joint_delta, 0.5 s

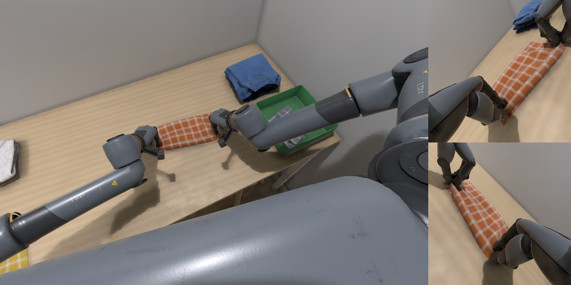R joints 55 65 -105 116 -1 -40 94, 468 -132 22, 1 -1 -100, 92 39 1, 0, tips 17 38 124, 24 51 125, 6 49 125, -13 47 121. L joints 21 53 -66 116 5 -55 66, 469 106 24, 0 0 -100, -96 27 0, 0, tips 16 -38 125, 24 -52 125, 6 -51 126, -13 -48 121. Torso joints 706. Base. Camera 111 -17 661, 44 -12 -89, -26 -96 0

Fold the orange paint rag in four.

R546510486515547506486500t504531486i498481491m500491495r500500500 L520509511516536483487501t504467485i498520491m500512494r500500500 B500500500
